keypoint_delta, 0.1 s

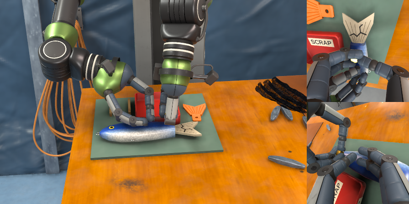R -31 463 818, 60 56 -57, -80 38 -47, 0, tips 0 -11 145, 12 9 147, -12 4 143. L 18 469 819, -14 98 17, -4 16 -99, 0, tips 0 8 127, 12 0 126, -12 -10 132. Camera 516, -1 46 89, 100 3 0

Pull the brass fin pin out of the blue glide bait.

R501515504520494513481513491t500500500i500500500m500550508 L500502498499501490500498510t500511501i500483504m500493498
